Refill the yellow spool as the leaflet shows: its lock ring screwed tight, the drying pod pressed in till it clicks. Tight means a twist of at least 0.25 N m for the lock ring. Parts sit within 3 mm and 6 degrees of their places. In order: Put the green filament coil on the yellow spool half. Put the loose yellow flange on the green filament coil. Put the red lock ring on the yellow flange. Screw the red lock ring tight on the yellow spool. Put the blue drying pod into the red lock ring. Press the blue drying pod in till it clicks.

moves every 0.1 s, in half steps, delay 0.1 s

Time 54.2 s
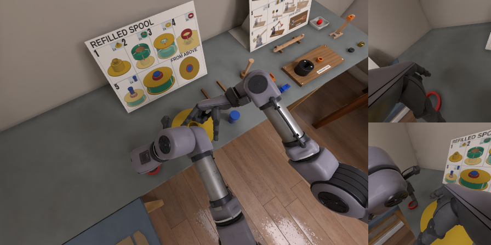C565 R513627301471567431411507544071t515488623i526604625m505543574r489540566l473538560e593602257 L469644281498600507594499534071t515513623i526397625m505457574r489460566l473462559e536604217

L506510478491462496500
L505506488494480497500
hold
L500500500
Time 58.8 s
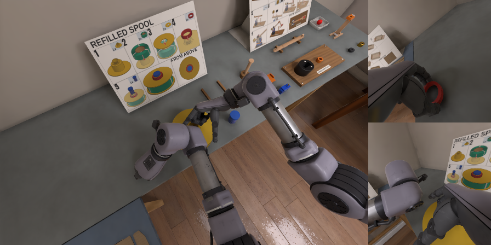C565 R512627299473565429409507541071t515488623i526604625m505543574r489540566l473538560e592602257 L470654276500600501580499561052t515487624i523421625m505419625r488459557l473462553e531599221

R448516433488478504500 L486434491498480501500
R440518423487476505500 L479426486500468500500
R446516429487478505500 L475434484500464500500r500499499l500499499
R459512445490484503500 L481450485498470501500
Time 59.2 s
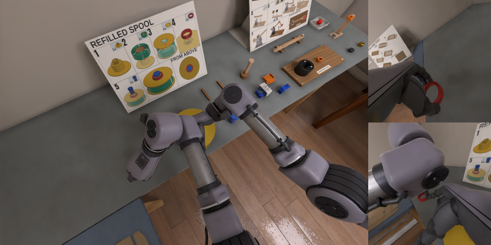C565 R501630284483558420404507526071t515488623i526604625m505543574r489540566l473538560e585597255 L466640274500600501568500574052t515487624i523421625m505419625r488458556l472461552e528596223

R474508464494490501500 L489468492497480499500
R489504483 L495486496
L499496498500498500500
R502502499500500500500
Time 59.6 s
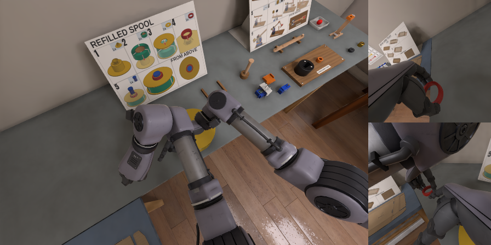C565 R496631277488554417402507519071t515488623i526604625m505543574r489540566l473538560e581591256 L464634272500600500558500581052t515487624i523421625m505419625r488457556l472460551e524591225

hold
R500500500
hold
hold
B500501497
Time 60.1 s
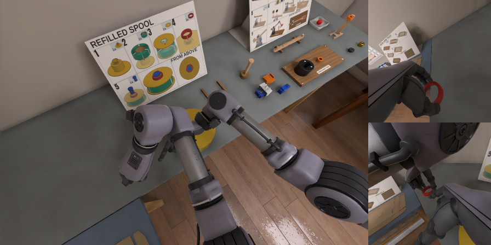C565 R496631277488554417402507519071t515488623i526604625m505543574r489540566l473538560e581591256 L464634272500600500558500581052t515487624i523421625m505419625r488457556l472460551e524591225

B498506488
B496513475
B495520463
B494526452
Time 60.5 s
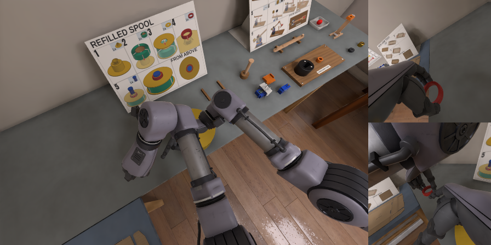C565 R499631279483554418403507524071t515488623i526604625m505543574r489540566l473538560e582591254 L467634276500600500562500578052t515487624i523421625m505419625r488457556l472460551e524591226

R498500501 B493532442
B493536434
B492538429
B492540425
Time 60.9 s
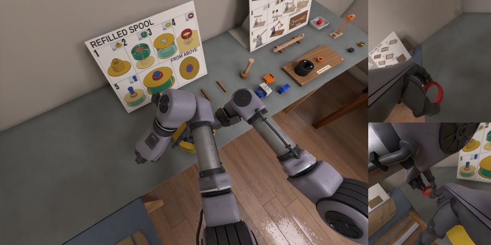C565 R508632286469554422409507541071t515488623i526604625m505543574r489540566l473538560e585591247 L476634288499600500575501566052t515487624i523421625m505419625r488457556l472460551e523591229

B492541424
B492541424
B492540426
B492538430
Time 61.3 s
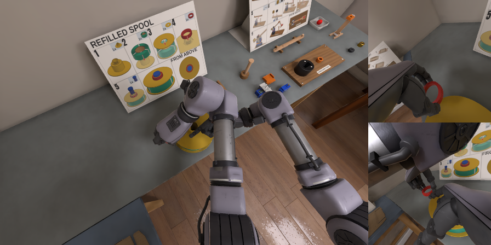C565 R521631292452554431421507561071t515488623i526604625m505543574r489540566l473538560e588591237 L490634302499600500588501547052t515487624i523421625m505419625r488457556l472460551e523591233

B492534436
B493530444
B495524454
B496518466
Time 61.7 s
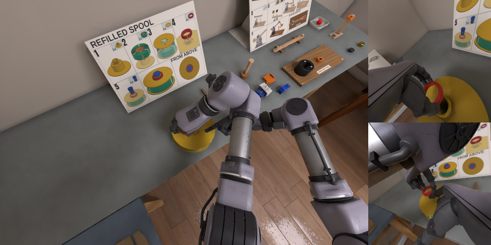C565 R533632294440554441433507574071t515488623i526604625m505543574r489540566l473538560e588591227 L504634309499600500595501530052t515487624i523421625m505419625r488457556l472460551e524591236

B497512478
B498505490
hold
hold
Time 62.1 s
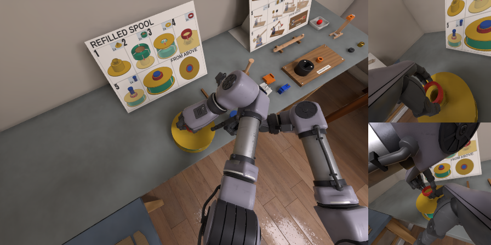C565 R536632295437554444438507578071t515488623i526604625m505543574r489540566l473538560e587591224 L509634311499600500597501525052t515487624i523421625m505419625r488457556l472460551e524591237

hold
hold
hold
hold
hold
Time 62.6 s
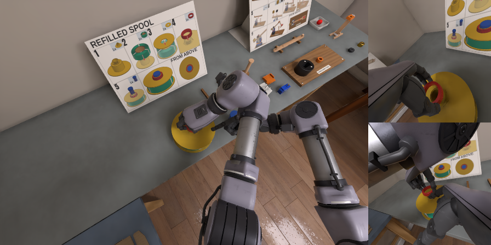C565 R537631295437554444437507578071t515488623i526604625m505543574r489540566l473538560e588591224 L509634311500600500597500525052t515487624i523421625m505419625r488457556l472460551e524591237

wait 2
R499516498500504500500 L501508502t503482497
R496532497500506500500 L499516503
R495546496500510500500 L500518500
R496548497500512500500 L500514500
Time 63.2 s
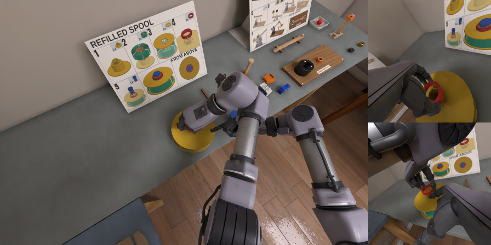C565 R536636294435554446440507579071t515488623i526604625m505543574r489540566l473538560e588592223 L509636312500600500597500525052t516487624i523420625m505420625r488457556l472460551e524591237

R498540496500508500500 L500512500
R498524501502504499500 L500510500
R499516503 L498506501t500482497
R500512500
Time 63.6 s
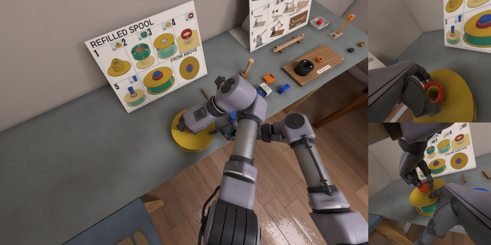C565 R535643294433554450444507583071t515488623i526604625m505543574r489540566l473538560e588594221 L509638312500600500597500525052t516487624i523420625m505420625r488457556l472460551e524591237

R500512500
R500512500
L500500500
R501508497
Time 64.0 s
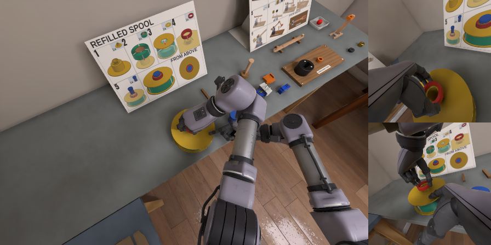C565 R535645295432554450444506583071t515488623i526604625m505543574r489540566l473538560e588593222 L509639312500600500597500525052t515487624i523421625m505420625r488457556l472460551e524591237

hold
hold
hold
R501510497
R501514497
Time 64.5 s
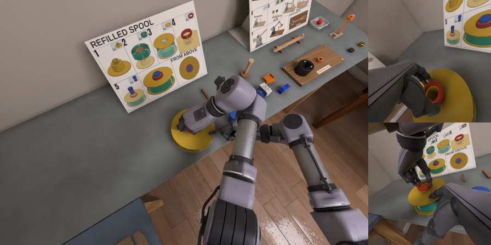C565 R535645295432554451444505583071t515488623i526604625m505543574r489540566l473538560e588593222 L509639312500600500597500525052t515487624i523421625m505420625r488457556l472460551e524591237

hold
R502516495i500502499
hold
R502514495
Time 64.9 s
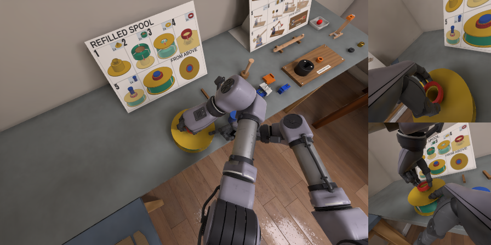C565 R535645295432554451444503583070t515488623i526603625m505543574r489540566l473538560e589593223 L509639312500600500597500525052t515487624i523421625m505420625r488457556l472460551e524591237

R502514495493502495500i500503499
Ri500504499
L500500500500498500500
R502516495i500504498 L500502500500486500500
Ri500504499 L500506500500472500500
